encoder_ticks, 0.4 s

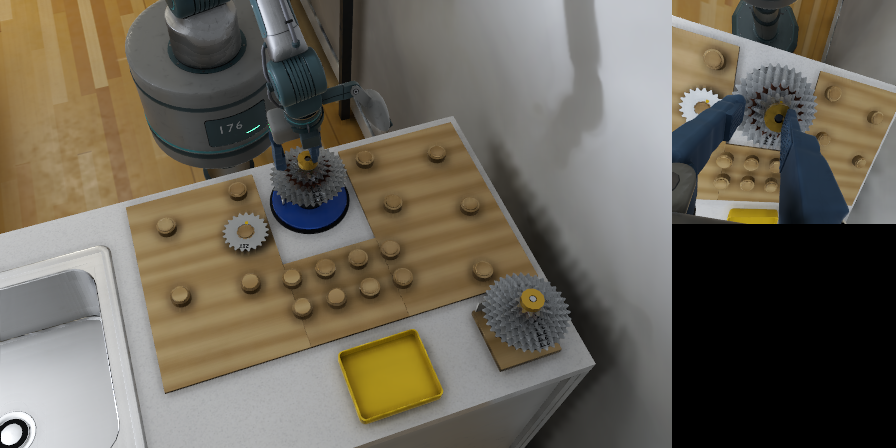R joints -2 19 119 10 51 6, 446 45 153, -14 13 -98, 21 97 10, 48. Torso joints 261. Base. Camera 1186 -298 1160, -48 26 -84, 47 88 0
2028,2260,3403,2162,2625,2121,48,261,0,0,2048

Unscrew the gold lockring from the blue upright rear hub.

2027,2230,3455,2165,2601,2116,53,260,0,0,2048
